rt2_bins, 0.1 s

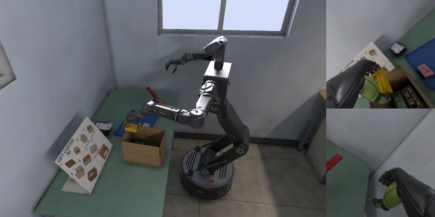R 477 -284 297, 37 1 -93, 93 0 37, 50, tips 15 14 125, 21 80 126, 4 79 125, -12 80 122, -27 81 110. L 480 514 249, 14 1 -99, -99 -10 -14, 76, tips 15 -3 125, 21 -94 126, 4 -93 125, -13 -93 121, -27 -91 108. Base. Camera -111 1527 1177, 28 -77 -57, -94 -33 -1

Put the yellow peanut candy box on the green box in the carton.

0 128 128 128 128 128 128 122 128 128 128 128 128 128 128 128 128 128 128 128 128 128 128 122 135 119 128 129 129 94 128 128 128 128 128 128 128 128 128 128 128 128 128 128 128 128 128 128
